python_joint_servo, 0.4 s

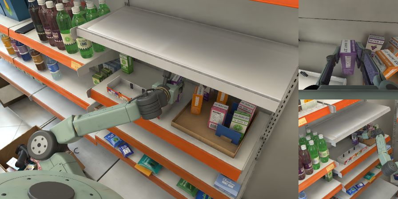R joints -60 109 58 122 119 65 -64, 779 -104 877, 93 -24 -28, -25 -97 0, 37. Torso joints 280. Base. Camera 70 -172 1417, 72 19 -67, 22 -97 -4
arm.servo_j([-1.042, 1.909, 1.004, 2.126, 2.077, 1.137, -1.124])
arm.gripper.move(0.037)
torso.move(0.280)
base.move(0.000, 0.000, 0.000)

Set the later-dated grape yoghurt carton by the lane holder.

arm.servo_j([-1.002, 1.898, 1.048, 2.144, 2.181, 1.295, -1.234])
arm.gripper.move(0.035)
torso.move(0.282)
